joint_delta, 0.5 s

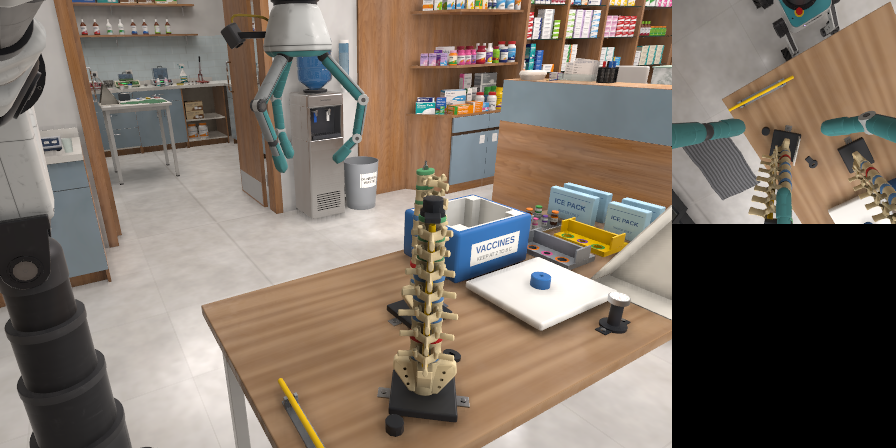R joints 145 71 -120 137 116 -94 32, 377 -298 412, 0 -1 -100, 87 50 -1, 81, tips 0 -48 185, 40 23 185, -40 23 184. Torso joints 408. Base. Camera 111 -860 566, 46 81 -36, 87 -50 -3

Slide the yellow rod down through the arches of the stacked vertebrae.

R500500500500500500500594t500452515i543525515m456525515 B500500500
